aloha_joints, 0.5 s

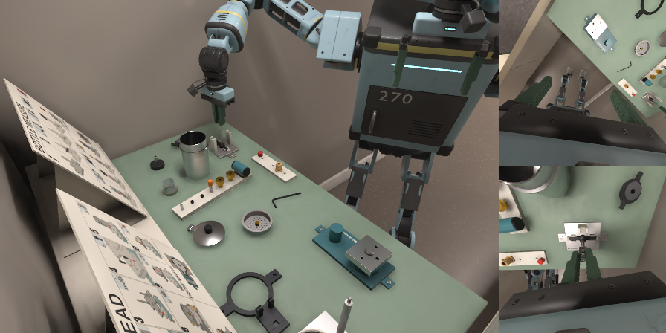R joints 50 124 -56 117 109 -59 16, 251 -584 118, 0 0 -100, -32 -95 0, 13. L joints 135 4 -70 75 -71 115 -101, 432 -16 400, 0 0 -100, 0 -100 0, 110. Torso joints 450. Camera 1119 -110 666, -73 -31 -61, -37 93 -3
[2.350, 0.073, -1.228, 1.308, -1.240, 2.010, -1.761, 1.00, 0.870, 2.156, -0.980, 2.034, 1.905, -1.024, 0.284, 0.12, 0.450]

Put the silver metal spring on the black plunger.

[2.350, 0.072, -1.229, 1.306, -1.241, 2.010, -1.761, 1.00, 0.852, 2.129, -0.999, 2.030, 1.873, -0.993, 0.303, 0.09, 0.450]
